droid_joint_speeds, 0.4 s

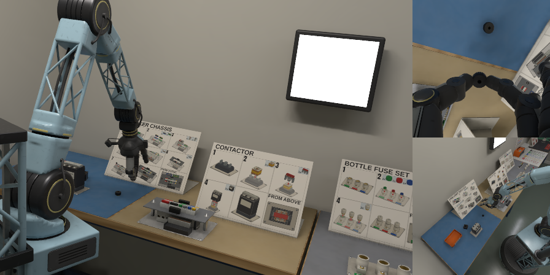R joints -21 15 6 125 -7 23 -7, 586 253 130, 28 11 -95, 73 62 29, 18, tips 0 -25 175, 30 99 175, 0 16 177, -30 97 176. Torso joints 489. Base. Camera -426 -976 680, 74 63 -23, 66 -74 11

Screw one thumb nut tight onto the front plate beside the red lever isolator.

[0.49, -0.01, 0.10, -0.02, 0.15, 0.47, -0.83, 0.98, 0.000, 0.000, 0.000, 0.000, 0.000, 0.000, 0.000, 0.000, 0.000, 0.000, 0.000, 0.000, 0.000, 0.000, 0.000, 0.000]
